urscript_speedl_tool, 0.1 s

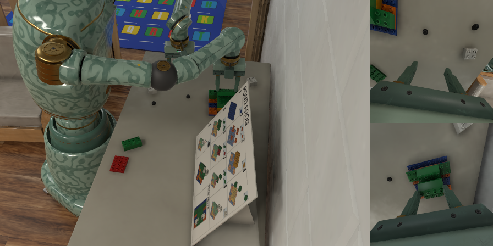R 153 961 1125, -1 100 -1, 100 0 -5, 56. L -20 978 1250, 0 100 -1, -100 0 4, 67. Base. Camera 1790, 0 71 70, 100 0 0

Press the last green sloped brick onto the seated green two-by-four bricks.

speedl(in_tool([0.000, 0.000, 0.000, 0.00, 0.00, 0.00]), a=5) # right
rq_move(148) # right
speedl(in_tool([0.000, 0.000, 0.000, 0.00, 0.00, 0.00]), a=5) # left
rq_move(99) # left
set_base([0.000, 0.000, 0.00])
